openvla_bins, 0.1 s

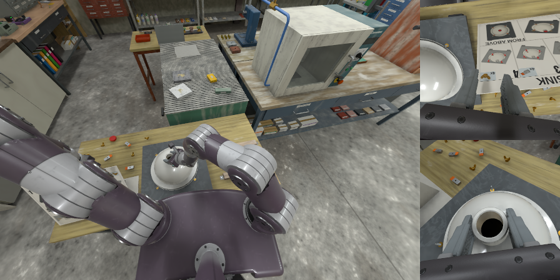R -245 103 843, -67 4 74, 48 -73 49, 53. L -504 161 635, -1 55 83, -100 -5 2, 39. Base. Head -4 56. Camera 945, 0 -55 -83

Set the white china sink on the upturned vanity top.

128 128 128 128 128 128 116 128 128 128 128 128 128 104 128 128 128 128 128
